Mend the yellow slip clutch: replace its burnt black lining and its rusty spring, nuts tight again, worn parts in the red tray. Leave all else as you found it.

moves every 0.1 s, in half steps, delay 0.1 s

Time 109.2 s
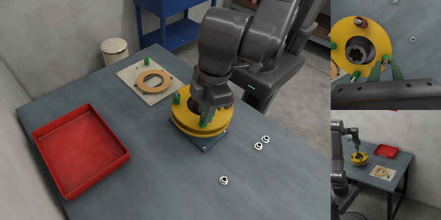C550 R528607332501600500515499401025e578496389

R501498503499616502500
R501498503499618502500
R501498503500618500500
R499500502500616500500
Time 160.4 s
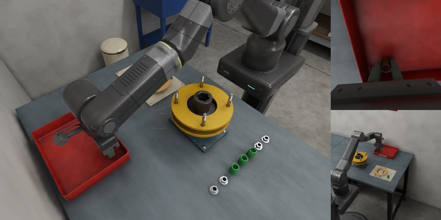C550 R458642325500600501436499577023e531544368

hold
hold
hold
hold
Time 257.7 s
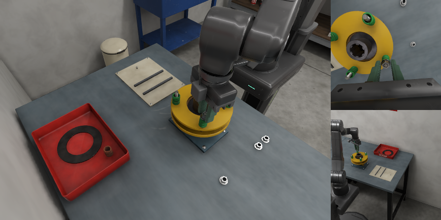C550 R528607332500600500550500413017e579496390

hold
hold
hold
R500498500500548500500
R500498500500598500500
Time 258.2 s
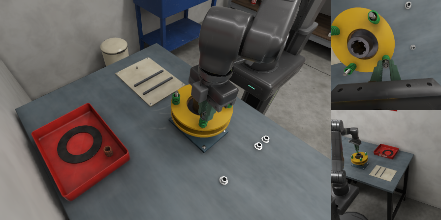C550 R528607332500600500548500412016e579496389

R499498502499616502500
R499498502499618502500
R499498502500618500500
R501498503500618500500
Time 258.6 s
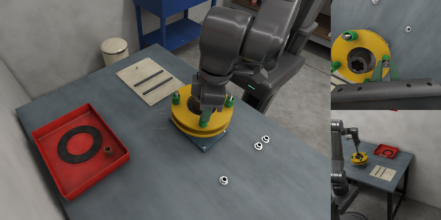C550 R528607332500600500465500406016e579496390

R501498503500618500500
R500498504500616500500
R500498504500616500500
R500498504500616500500
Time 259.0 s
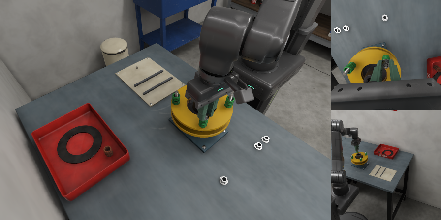C550 R528607331500600500406500466016e579496390

R502498505500618500500
R502498505500618500500
R502498505501616498500
R503498504501616498500
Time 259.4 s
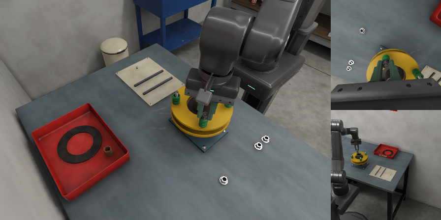C550 R528607331499600500414500551016e579496390

R503498504501618498500
R503498504500618500500
R503498504500616500500
R503498504500616500500
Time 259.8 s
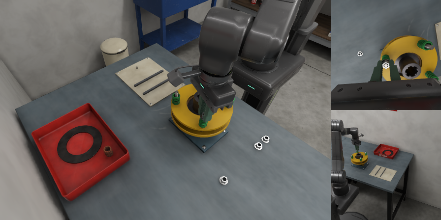C550 R528607332499600500483500599016e579496389

R504498502500618500500
R504498502500618500500
R504498502500616500500
R504498502500616500500
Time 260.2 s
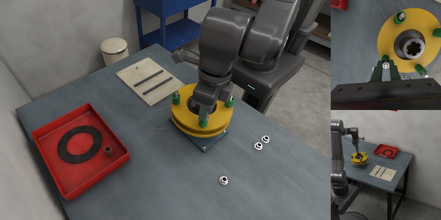C550 R528607332500600501556500583016e579496389

R504498502500616500500
R504498502500610500510
R502498501500570500509
hold
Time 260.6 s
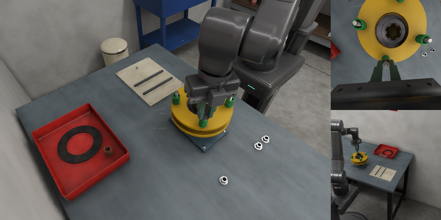C550 R528607332500600500599500512016e579496389

hold
hold
hold
R502498501500492500500
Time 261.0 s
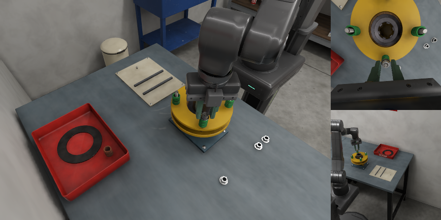C550 R528607332500600501600500502025e579496389

R502498501500452500500
R501500503498408499500
R501500503498388499500
R501498503499384502500
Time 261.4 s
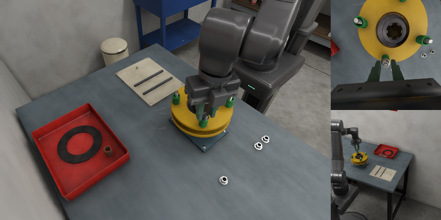C550 R528607332501600500593499536025e579496389

R501498503499384502500
R501498503500384500500
R501498503501382498500
R501498503500382500500
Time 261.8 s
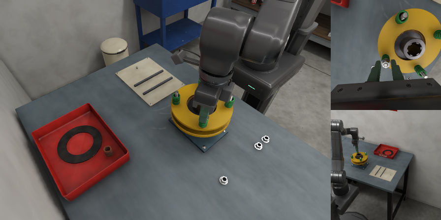C550 R528607332500600500523500597025e579496389

R501498503500384500500
R501498503500384500500
R501500503500384500500
R501500503500382500500
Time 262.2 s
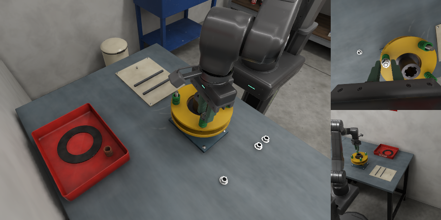C550 R528607332500600500449500586025e579496389

R501498503500382500500
R502498501500384500500
R501498503500384500500
R501498503500384500500
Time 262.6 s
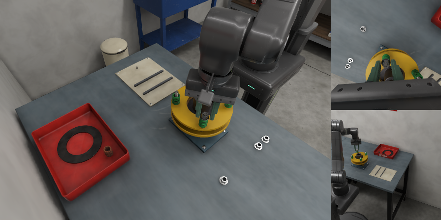C550 R528607332500600500400500505025e579496389

R501498503500384500500
R502498501500382500500
R501498503500382500500
R501500503500384500500
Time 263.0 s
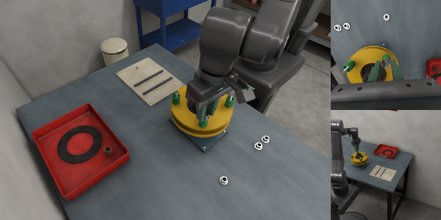C550 R528607332500600500424500435025e579496389

R501500503500384500500
R501498503500382500500
R501498503498382499500
R501498503498392499483
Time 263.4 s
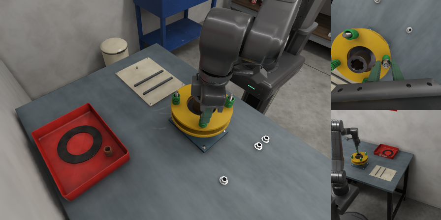C550 R528607332500600500502500400025e579496389

R501498503500432500500
hold
R502498501500496500500
R502498501500508500500
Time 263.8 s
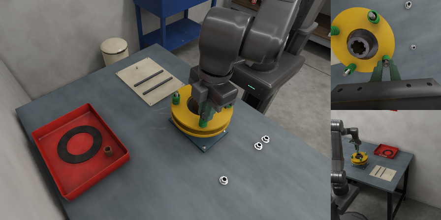C550 R528607332500600500551500414016e579496389

R502498501500548500500
R499500502500590500500
R499500502499610502500
R499500502499614502500
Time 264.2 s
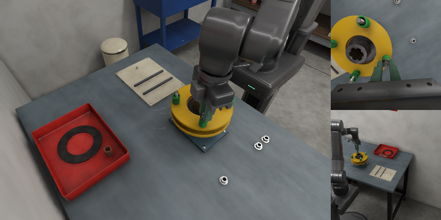C550 R528607332500600500509500400016e579496389

R501500503500616500500
R501500503500616500500
R501500503500614500500
R501500503500614500500
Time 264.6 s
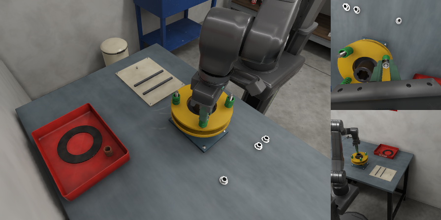C550 R528607332500600500430500428016e579496389

R501500503500614500500
R501500503500614500500
R500500504500614500500
R502500505500614500500
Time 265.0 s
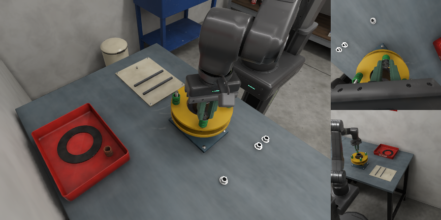C550 R528607332500600500400500494016e579496389

R503500504500616500500
R503500504500616500500
R503500504500614500500
R503500504500614500500
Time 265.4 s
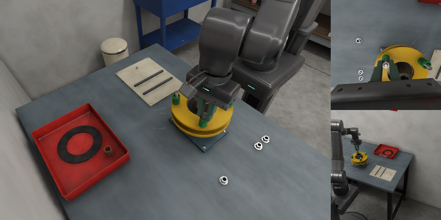C550 R528607332500600500438500579016e579496389

R503500504500614500500
R503500504500614500500
R503500504500614500500
R504500502500614500500
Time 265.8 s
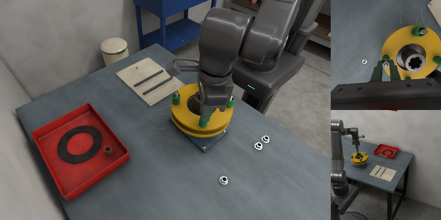C550 R528607332500600500508500600016e579496389

R504500502500616500500
R504500502500614500500
R504500502500600500500
R504500502498584499500
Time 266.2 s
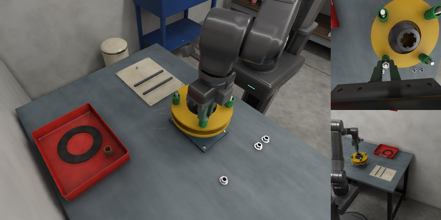C550 R528607332500600501580500560016e579496389

R502498501498564499500
R502498501498544499500
R502498501500524500500
hold
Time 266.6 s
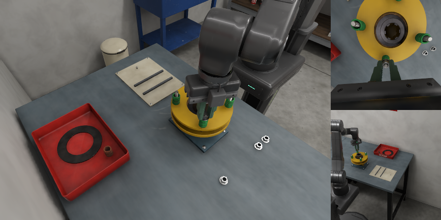C550 R528607332500600500599500516016e579496389

hold
R502498501498526499500
R502498501498546499500
R502498501500536500500
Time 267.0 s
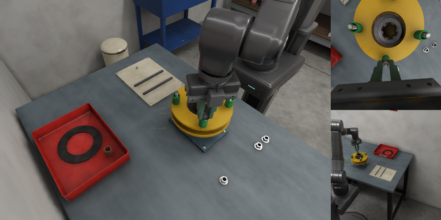C550 R528607332500600500600500502016e579496389

hold
hold
hold
R502498501500502500510
R502498501500502500508
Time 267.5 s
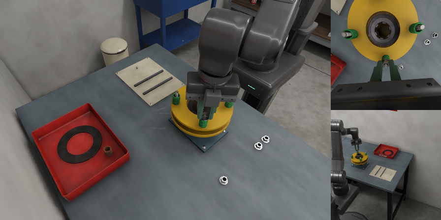C550 R528607332500600500600500492017e579496389

hold
hold
hold
hold
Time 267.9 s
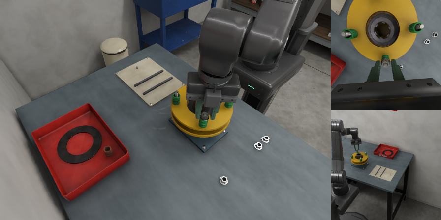C550 R528607332500600500600500491025e579496389

R501500503500480500500
R501500503500442500500
R501498503498416499500
R501498503498408499500
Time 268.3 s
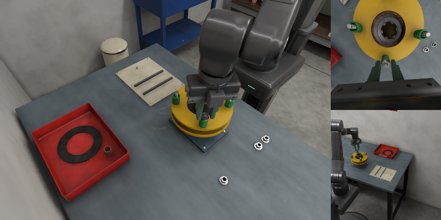C550 R528607332500600500598500519025e579496389

R500498504500408500500
R501498503500406500500
R501498503500426500500
R501498503500464500500
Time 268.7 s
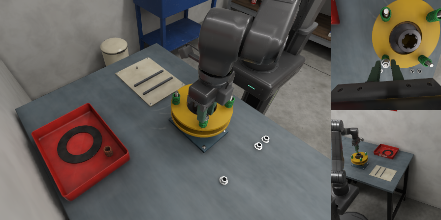C550 R528607332500600500564500577025e579496389

hold
hold
R502500501500502500483
hold
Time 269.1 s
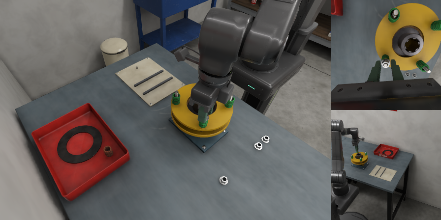C550 R528607332500600501558499582025e579496389

hold
hold
hold
hold
R501498503500512500500
